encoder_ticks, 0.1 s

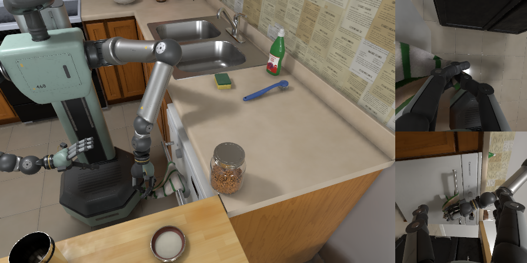R joints 63 46 -111 117 11 16 51, 373 83 772, 1 99 -10, 0 10 99, 126, tips 0 -76 145, 23 74 147, 0 74 147, -23 74 147. L joints -66 138 28 112 -23 -11 -122, 547 255 663, 34 -16 -93, -5 -99 15, 0, tips 0 -4 142, 23 7 144, 0 -17 152, -23 -22 145. Torso joints 565. Camera 1205 275 1590, -69 23 -68, 32 95 0
2767,2572,782,3382,2173,2233,2632,126,0,-76,145,23,74,147,0,74,147,-23,74,147,1297,3622,2361,3320,1782,1917,660,0,0,-4,142,23,7,144,0,-17,152,-23,-22,145,565

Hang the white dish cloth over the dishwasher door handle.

2767,2572,782,3382,2173,2233,2632,126,0,-75,145,23,74,147,0,74,147,-23,74,146,1302,3607,2349,3313,1791,1927,640,0,0,-10,139,23,6,144,0,7,143,-23,-22,145,565
